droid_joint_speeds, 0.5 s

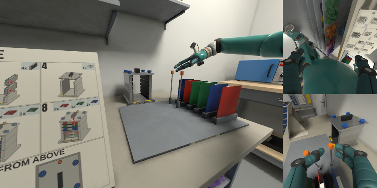R joints 4 83 23 56 133 -88 13, 405 -613 222, 60 62 -50, 72 -69 0, 27, tips 0 -23 145, 12 21 147, -12 22 146. L joints -53 30 52 131 -61 87 -59, 94 362 85, 40 -71 -58, 61 -27 75, 126, tips 0 75 145, 12 -74 147, -12 -74 147. Torso joints 478. Base. Head -46 16. Camera 173 -67 229, 67 -69 -28, -72 -70 0

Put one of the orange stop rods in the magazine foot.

[0.02, -0.06, -0.05, 0.15, -0.04, 0.15, 0.07, 0.79, 0.000, 0.000, 0.000, 0.000, 0.000, 0.000, 0.000, 0.000, 0.000, 0.00, 0.00, 0.00, 0.00, 0.00, 0.00, 0.00, 0.00, 0.000, 0.000, 0.000, 0.000, 0.000, 0.000, 0.000, 0.000, 0.000, 0.000, 0.000, 0.000, 0.000, 0.00, 0.00]
